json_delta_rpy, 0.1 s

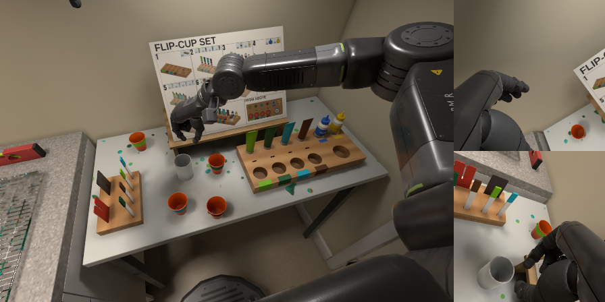R 480 -41 191, 0 3 -100, 48 87 3, 8, tips 15 30 125, 16 63 125, 6 43 75, -10 40 66, -21 40 60. L 582 92 513, 0 0 -100, -100 0 0, 96, tips 15 12 123, 21 -106 124, 4 -106 125, -13 -107 122, -28 -104 102. Base. Head -17 50. Camera 71 -23 617, 61 -19 -77, -29 -96 0

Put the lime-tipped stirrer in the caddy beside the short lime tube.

{"right": {"position": {"x": -0.8, "y": 23.3, "z": -1.6}, "rotation": {"roll": 0.6, "pitch": 0.2, "yaw": 2.1}}}
